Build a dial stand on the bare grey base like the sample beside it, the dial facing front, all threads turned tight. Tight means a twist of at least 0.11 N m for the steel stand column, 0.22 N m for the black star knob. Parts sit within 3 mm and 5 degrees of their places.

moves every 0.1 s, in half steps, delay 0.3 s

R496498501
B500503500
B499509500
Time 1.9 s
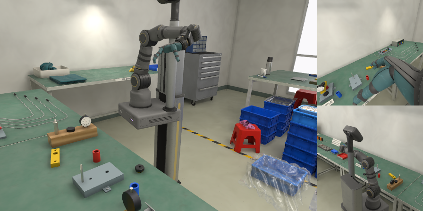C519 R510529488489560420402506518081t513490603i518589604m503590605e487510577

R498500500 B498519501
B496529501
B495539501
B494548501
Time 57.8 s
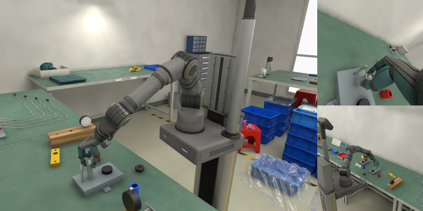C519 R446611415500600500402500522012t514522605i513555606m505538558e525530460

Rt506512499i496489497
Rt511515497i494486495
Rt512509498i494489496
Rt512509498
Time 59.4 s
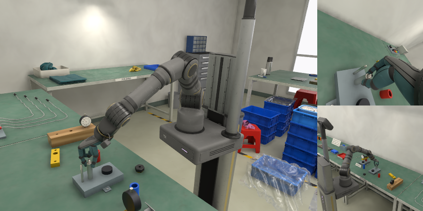C519 R446611416500600500402500522007t514525605i514551606m505538558e525530460

R498500502t488503500i510497500
Rt489505500i511495500
Rt495507500i506493499
Rt503510499i499490498
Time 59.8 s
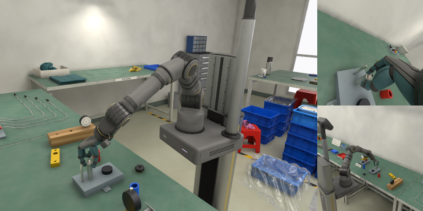C519 R446611415500600500402500522012t512522605i515555606m505538558e525530460

Rt509514498i494486496
Rt510514497i493486495
Rt512509498i495490496
Rt512510498i495490496
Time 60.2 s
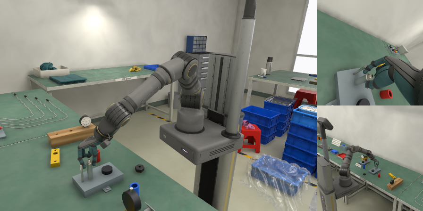C519 R446611416500600500402500522002t503528605i524548605m505538558e525530460

Rt512511497
Ri495489495
Rt511513495
Rt511514495
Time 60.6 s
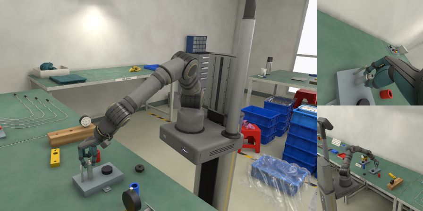C519 R446611416500600500402500522002t505528605i521547606m505538558e525530460

Rt510516494i498486494
hold
hold
Rt503498500i498503500
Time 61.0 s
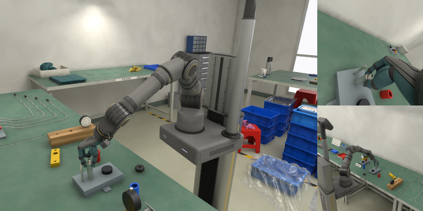C519 R446611416500600500402500522005t509526605i517549606m505538558e525530460

Rt502496500i498505500
Rt500496500i499505500
R500500502t495498500i504503500
Rt490501500i510499500
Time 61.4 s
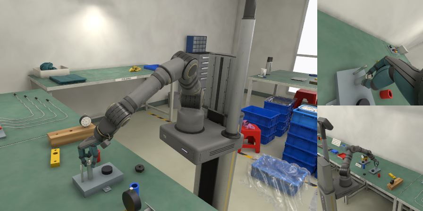C519 R446611416500600500402500522007t513525605i513551606m505538558e525530460

Rt488505500i512496500
Rt492506499i508494499
Rt500509499i501492498
Rt507513498i495487497
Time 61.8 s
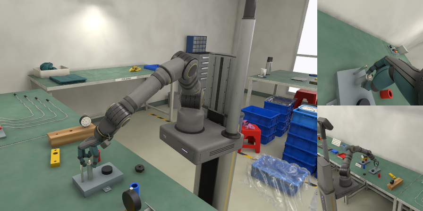C519 R446611415500600500402500522012t509522605i517555606m505538558e525530460

Rt510514497i493485495
Rt512509499i495489497
Rt512509498i495490496
Rt512510497
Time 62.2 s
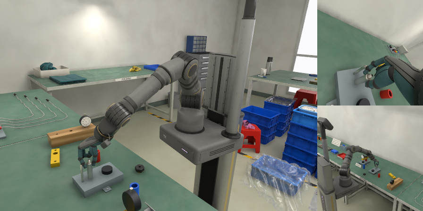C519 R446611416500600500402500522001t504529605i523547605m505538558e525530460

Rt511511496i495489494
Rt511513495
Ri496487494
Rt510515495
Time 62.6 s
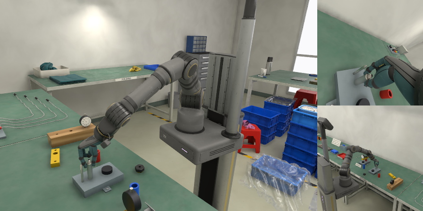C519 R446611416500600500402500522003t506528605i521548606m505538558e525530460

Ri497486495
hold
Rt503499500i498501500
Rt502496500i500504500
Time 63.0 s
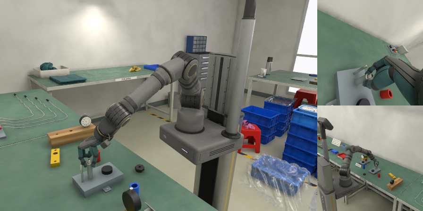C519 R446611416500600500402500522006t510526605i517550605m505538558e525530460

Rt501496500i500505500
Rt497497500i502503500
Rt491500500i507500500
Rt488503500i511497500
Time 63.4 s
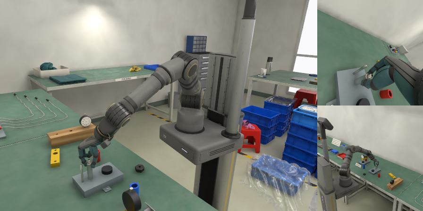C519 R446611416500600500402500522009t514524605i513553606m505538558e525530460

Rt489505500i510495500
Rt496508499i504493499
Rt504512498i497489497
Rt510515497i493486495
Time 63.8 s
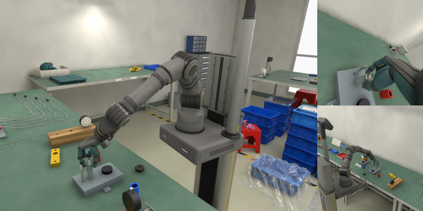C519 R446611416500600500402500522011t507523605i520554606m505538558e525530460

Rt512510498i494489496
hold
hold
Rt511511497
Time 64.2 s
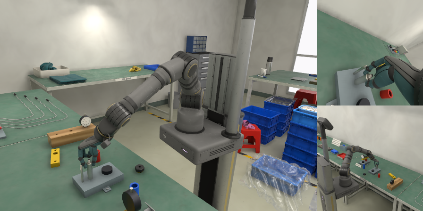C519 R446611416500600500402500522000t504530604i522547605m505538558e525530460

Rt511512496i496488495
Rt511513495
Ri496487495
Rt510515495
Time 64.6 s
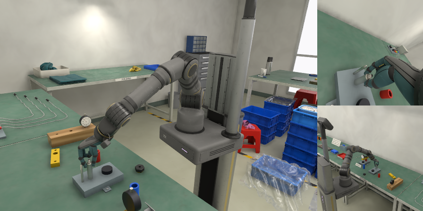C519 R446611416500600500402500522003t506528605i520549606m505538558e525530460

hold
Rt503500500i498501500
Rt502498500i498503500
Rt502496499i499505499
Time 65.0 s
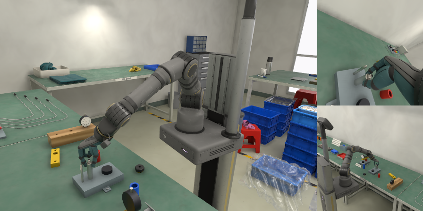C519 R446611416500600500402500522006t511526605i515550606m505538558e525530460

Rt500497499i501503499
Rt494498500i505502500
Rt489502500i510498500
Rt488505500i511495500
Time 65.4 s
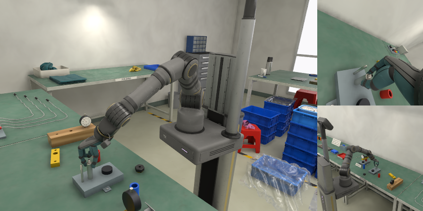C519 R446611415500600500402500522010t514523605i513554606m505538558e525530460

Rt493507500i507494500
Rt501510499i500491498
Rt508513498i494487496
Rt510514497i493485495
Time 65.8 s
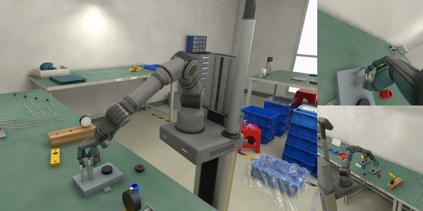C519 R446611416500600500402500522010t505524605i522553605m505538558e525530460

Rt512509499i495490497
Rt512509498
Rt512510497i495489495
Rt511512496
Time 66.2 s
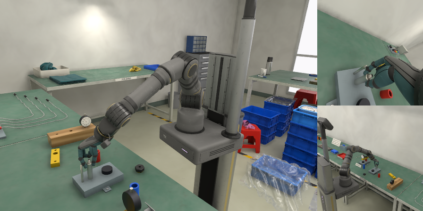C519 R446611415500600500402500522000t504530604i522547605m505538558e525530460

Rt511513495
Ri497487494
Rt509515494i497486494
hold
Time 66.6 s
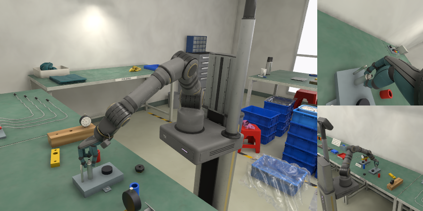C519 R446611416500600500402500522004t507527605i519549606m505538558e525530460

R500500500t507516495
Rt503499500i499502500
Rt502496500i499505500
Rt501496500i499505500
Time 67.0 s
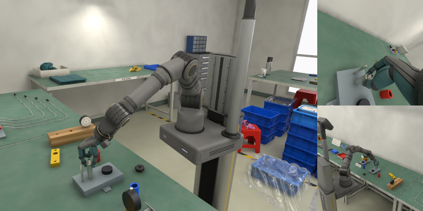C519 R446611416500600500402500522006t512526605i514550606m505538558e525530460

Rt496497500i503503500
Rt490501500i508500500
Rt487504500i511496500
Rt490506500i509494500
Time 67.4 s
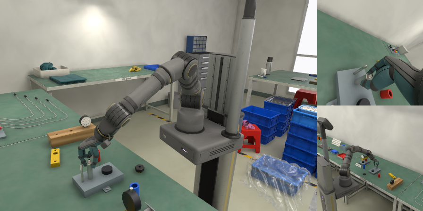C519 R446611415500600500402500522011t515523605i513554605m505538558e525530459

Rt498508499i503492499
Rt506512498i496488497
Rt511514497i494486495
Rt512509498i495489496
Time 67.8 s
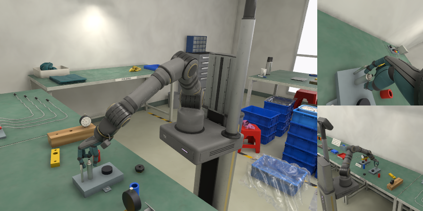C519 R446611415500600500402500522008t502525605i524552606m505538558e525530460

Ri495490496
Rt511510498
Rt511511497i495489495
Rt511512496i495488495
